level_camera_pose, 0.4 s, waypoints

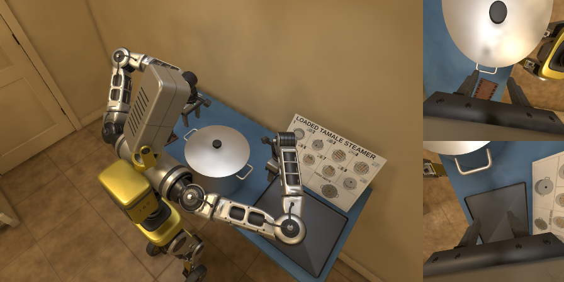R 240 854 532, 0 100 0, 66 0 75, 58. L -101 792 779, 0 100 0, -66 0 -75, 62. Base. Camera 1109, -1 77 64, 100 2 0
R560714383500600500566500575058 L475698445500600500434500425062 B500500500

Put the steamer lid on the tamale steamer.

done
